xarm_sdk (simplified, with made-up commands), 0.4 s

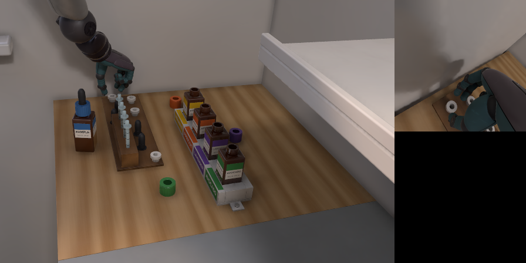R 595 3 48, 2 15 -99, 99 -13 0, 30, tips 15 24 124, 24 70 126, 6 69 125, -10 40 66, -22 39 60. Base. Camera -84 -709 534, 71 46 -53, 57 -82 7
arm.set_servo_cartesian([594.6, 3.0, 48.2, -179.8, -8.6, 82.4])
arm.set_gripper_position(269)
arm.move_thumb(15.5, 24.1, 124.2)
arm.move_index(24.0, 69.7, 125.6)
arm.move_middle(6.1, 69.2, 125.4)
arm.move_ring(-9.8, 40.3, 65.8)
arm.move_little(-21.6, 39.1, 59.6)
base.move(0.0, 0.0, 0.0)

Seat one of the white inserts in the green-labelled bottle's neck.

arm.set_servo_cartesian([596.3, 5.3, 27.9, -179.8, -8.5, 82.4])
arm.set_gripper_position(187)
arm.move_thumb(15.5, 28.1, 124.2)
arm.move_index(24.0, 63.7, 125.6)
arm.move_middle(6.1, 64.2, 125.4)
arm.move_ring(-10.0, 40.3, 66.1)
arm.move_little(-21.2, 39.2, 59.0)
base.move(-0.1, 0.0, 0.0)
